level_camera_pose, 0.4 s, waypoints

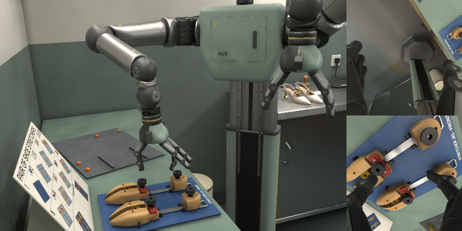R -69 463 991, 6 100 -1, 98 -6 -20, 83, tips 0 -55 145, 23 103 129, 0 46 146, -23 102 129. L 288 222 781, 0 100 0, -89 0 45, 126, tips 0 76 145, 23 -74 147, 0 -74 147, -23 -74 147. Base. Camera 1429, -1 29 96, 100 4 0
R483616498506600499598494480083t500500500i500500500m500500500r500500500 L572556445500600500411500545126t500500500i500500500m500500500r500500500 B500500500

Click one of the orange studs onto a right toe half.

R462620512505600498592495461055t500513495m500482485 L572555445500600500411500545126
